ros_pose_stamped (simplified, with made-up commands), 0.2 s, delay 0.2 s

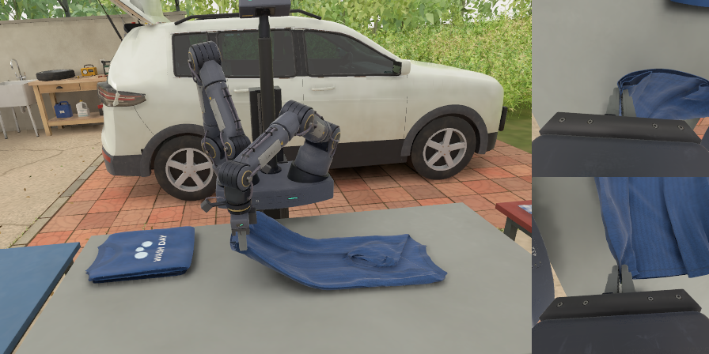R 330 -129 164, 9 2 -100, 100 -3 9, 4. L 539 -141 165, -9 2 -100, -100 3 9, 4. Base. Camera 1470 -131 747, -92 7 -38, 9 99 -5
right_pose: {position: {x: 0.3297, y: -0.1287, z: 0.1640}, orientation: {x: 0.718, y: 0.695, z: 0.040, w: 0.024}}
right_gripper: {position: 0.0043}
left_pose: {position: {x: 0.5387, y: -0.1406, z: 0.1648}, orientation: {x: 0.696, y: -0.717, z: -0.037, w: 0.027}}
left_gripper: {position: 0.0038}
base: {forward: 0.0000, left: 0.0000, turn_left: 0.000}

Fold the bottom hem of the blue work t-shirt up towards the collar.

right_pose: {position: {x: 0.3296, y: -0.1308, z: 0.1700}, orientation: {x: 0.717, y: 0.695, z: 0.033, w: 0.030}}
right_gripper: {position: 0.0000}
left_pose: {position: {x: 0.5385, y: -0.1421, z: 0.1706}, orientation: {x: 0.695, y: -0.717, z: -0.031, w: 0.034}}
left_gripper: {position: 0.0000}
base: {forward: -0.0001, left: 0.0001, turn_left: 0.000}
